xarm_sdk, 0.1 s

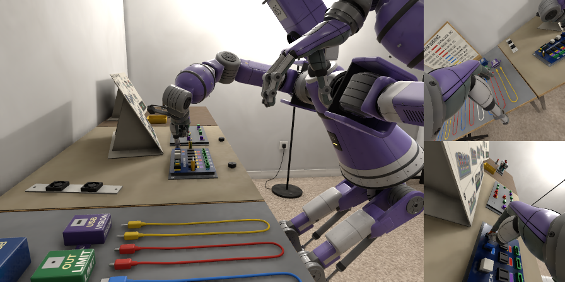R 576 -97 40, -1 -12 -99, -11 -99 12, 0, tips 15 38 124, 17 51 125, 7 45 63, -10 43 56. L 348 368 259, 0 0 -100, -100 0 0, 96, tips 15 12 123, 21 -106 124, 4 -106 125, -13 -107 122. Base. Camera 567 865 317, -11 -96 -26, -99 11 1
right.set_servo_cartesian([576.1, -96.9, 40.3, 173.3, -0.5, -6.5])
right.set_gripper_position(0)
right.move_thumb(15.0, 37.8, 124.3)
right.move_index(16.7, 50.9, 124.8)
right.move_middle(6.5, 45.3, 62.7)
right.move_ring(-10.2, 43.3, 55.7)
left.set_servo_cartesian([347.7, 367.6, 259.3, 179.9, 0.1, -90.1])
left.set_gripper_position(850)
left.move_thumb(15.1, 12.3, 123.0)
left.move_index(21.1, -105.7, 124.2)
left.move_middle(3.9, -106.4, 125.1)
left.move_ring(-12.5, -106.9, 121.5)
base.move(0.0, 0.0, 0.0)

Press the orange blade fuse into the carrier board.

right.set_servo_cartesian([576.1, -97.9, 32.5, 173.2, -0.3, -6.5])
right.move_thumb(21.6, 55.6, 117.5)
right.move_index(20.7, 32.3, 116.2)
right.move_middle(6.5, 44.6, 63.2)
right.move_ring(-10.2, 43.3, 55.6)
left.set_servo_cartesian([348.5, 367.2, 259.2, 179.9, 0.1, -90.1])
left.move_thumb(15.1, 12.0, 123.1)
left.move_middle(4.0, -106.5, 125.0)
base.move(0.0, -0.2, 0.0)
